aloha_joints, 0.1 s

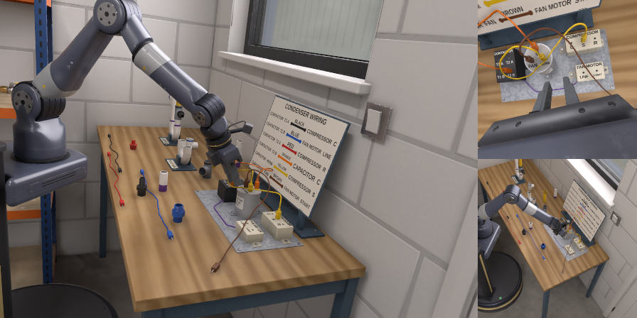R joints 86 49 72 30 42 -66, 178 -592 137, 36 -30 -89, -64 -77 0, 25. Torso joints 500. Base. Camera -786 -927 517, 90 31 -30, 36 -93 12
[1.497, 0.858, 1.261, 0.517, 0.741, -1.146, 0.23, 0.500, 0.000, 0.000, 0.000]

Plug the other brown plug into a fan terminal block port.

[1.507, 0.934, 1.075, 0.266, 0.966, -1.051, 0.27, 0.500, 0.000, 0.000, 0.000]
